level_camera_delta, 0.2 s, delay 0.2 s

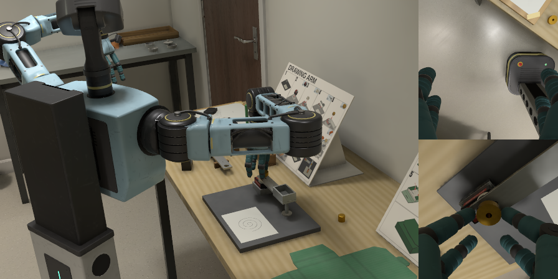R 85 743 1442, -8 100 2, -28 0 -96, 27, tips 18 -21 131, 19 22 131, -19 22 131, -19 -21 131. L -400 540 1832, 0 100 0, 77 0 -64, 112, tips 19 66 131, 19 -66 131, -19 -66 131, -19 66 131. Base. Camera 830, -3 40 91, 100 8 0

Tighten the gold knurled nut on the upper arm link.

R499501498500487500495t500504500i500496499m500495500r500506500 L500500500500500500500 B500500500
